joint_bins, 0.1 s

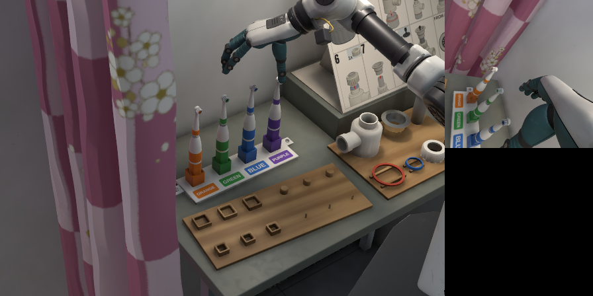R joints 33 42 64 -109 71 127, 572 -381 1047, 16 8 -98, 83 53 18, 96, tips 15 -12 123, 21 106 124, 4 106 125, -12 106 122, -28 103 103. Torso joints 444. Base. Camera -25 711 1930, 39 -64 -66, -84 -55 4

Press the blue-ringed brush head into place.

120 128 133 134 110 132 255 128 128 128 128 128 128 128 128 128 128 128 128 128 128 128 128 128 128 128
